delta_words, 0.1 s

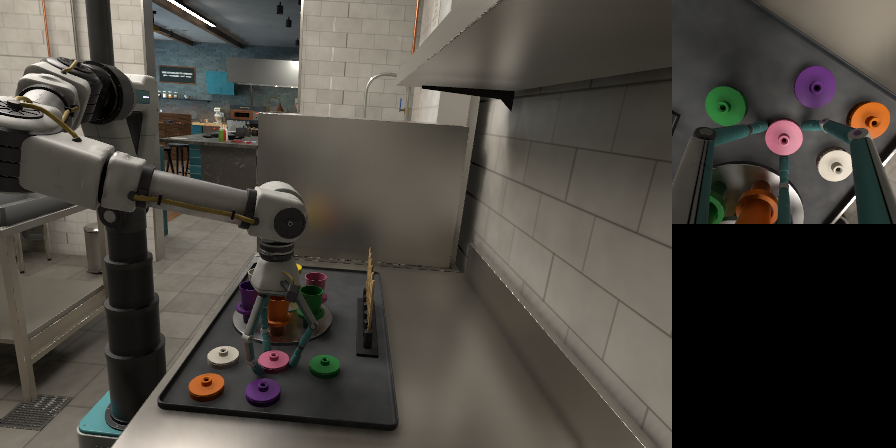R -87 446 653, 0 100 0, -100 0 6, 59, tips 0 -35 199, 31 18 200, -31 18 199. Base. Camera 462, 2 26 96, 100 -6 0

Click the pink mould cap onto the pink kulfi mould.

R down 1 near 1 tipaway 0 close 9t500505500i496497500m504498500 B500500500
